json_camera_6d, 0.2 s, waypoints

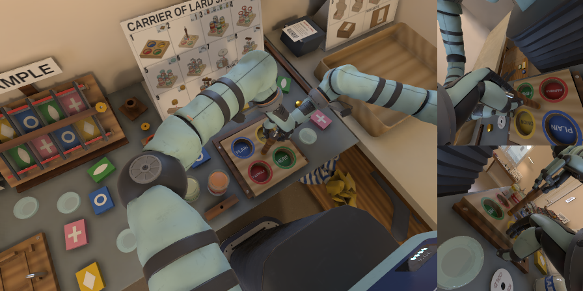R 223 -48 721, -25 50 83, -82 35 -45, 36, tips 13 15 104, 17 63 105, 4 64 105. L 146 -24 587, -5 41 91, -92 -37 11, 12, tips 18 -23 104, 12 -55 106, 5 -40 58. Base. Camera 656, 6 -41 -91
{"right": {"position": [0.223, -0.048, 0.721], "rotation": [0.515, 0.794, -0.323, -0.821, 0.349, -0.452], "gripper": 0.036, "thumb": [0.013, 0.015, 0.104], "index": [0.017, 0.063, 0.105], "middle": [0.004, 0.064, 0.105]}, "left": {"position": [0.146, -0.024, 0.587], "rotation": [-0.384, 0.832, -0.400, -0.922, -0.371, 0.115], "gripper": 0.012, "thumb": [0.018, -0.023, 0.104], "index": [0.012, -0.055, 0.106], "middle": [0.005, -0.040, 0.058]}, "base": [0.000, 0.000, 0.000]}

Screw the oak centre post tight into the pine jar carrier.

{"right": {"position": [0.223, -0.047, 0.725], "rotation": [0.506, 0.797, -0.329, -0.831, 0.347, -0.435], "gripper": 0.036, "thumb": [0.013, 0.015, 0.104], "index": [0.017, 0.063, 0.105], "middle": [0.002, 0.062, 0.106]}, "left": {"position": [0.145, -0.024, 0.587], "rotation": [-0.557, 0.749, -0.359, -0.829, -0.527, 0.188], "gripper": 0.000, "thumb": [0.011, -0.046, 0.095], "index": [0.017, -0.030, 0.095], "middle": [0.005, -0.039, 0.056]}, "base": [0.001, 0.000, 0.001]}
